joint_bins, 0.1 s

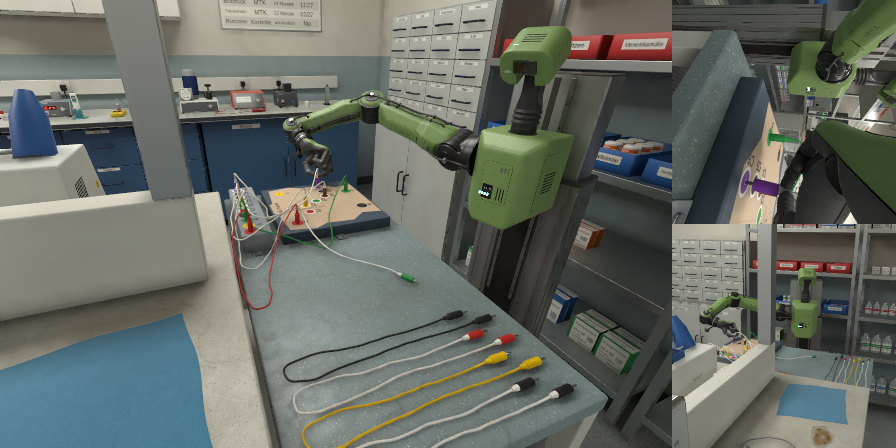R joints -24 109 72 98 3, 426 -405 70, 56 64 -53, -71 70 8, 0, tips 16 38 107, 19 53 108, 6 45 63, -10 44 56. Torso joints 462. Base. Camera 956 455 411, -51 -73 -45, -82 57 1

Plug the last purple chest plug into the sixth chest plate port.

128 128 128 128 128 0 128 128 128 128 128 128 128 128 128 128 128 128 128 128 128 128
